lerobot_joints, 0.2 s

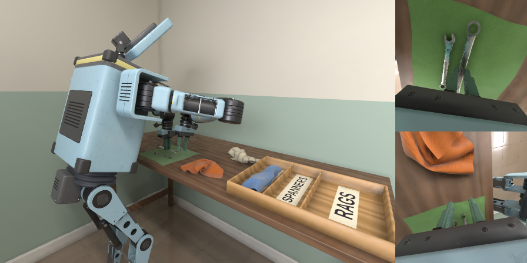R joints 96 49 -93 132 88 -87 -7, 296 -181 922, -21 1 -98, -98 0 21, 35. L joints 111 7 -113 110 84 -68 14, 332 -19 881, -1 0 -100, 100 -1 -1, 15. Torso joints 466. Base. Camera -409 -887 1246, 74 63 -22, 65 -76 2
{"right_j1.pos": 96.2, "right_j2.pos": 49.0, "right_j3.pos": -92.7, "right_j4.pos": 131.7, "right_j5.pos": 88.1, "right_j6.pos": -87.5, "right_j7.pos": -7.1, "right_grip.pos": 32, "left_j1.pos": 110.8, "left_j2.pos": 6.7, "left_j3.pos": -112.7, "left_j4.pos": 110.4, "left_j5.pos": 84.2, "left_j6.pos": -68.3, "left_j7.pos": 13.6, "left_grip.pos": 13, "t1.pos": 466.1, "forward.pos": 0.0, "left.pos": 0.0, "turn_left.pos": 0.0}

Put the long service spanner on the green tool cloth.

{"right_j1.pos": 96.2, "right_j2.pos": 49.0, "right_j3.pos": -92.8, "right_j4.pos": 131.7, "right_j5.pos": 88.1, "right_j6.pos": -87.5, "right_j7.pos": -7.1, "right_grip.pos": 32, "left_j1.pos": 110.2, "left_j2.pos": 5.8, "left_j3.pos": -112.8, "left_j4.pos": 110.8, "left_j5.pos": 83.4, "left_j6.pos": -68.3, "left_j7.pos": 15.3, "left_grip.pos": 0, "t1.pos": 466.2, "forward.pos": 0.0, "left.pos": -0.2, "turn_left.pos": 0.0}
